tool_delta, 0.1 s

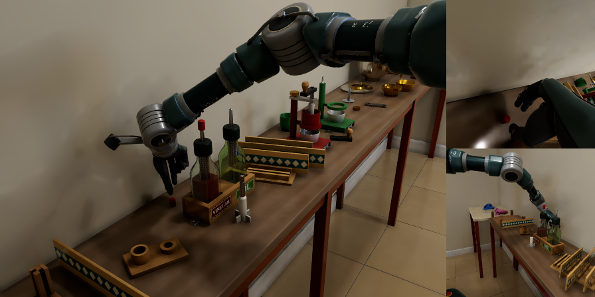R -150 472 845, 10 100 1, -7 0 100, 30, tips 15 24 124, 23 69 125, 6 69 125, -10 40 66, -21 39 60. Base. Camera 533, -2 41 91, 100 4 0

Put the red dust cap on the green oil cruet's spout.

R503500521500500500501t500499500i500500500m500500501r500500500l500500500 B500500500
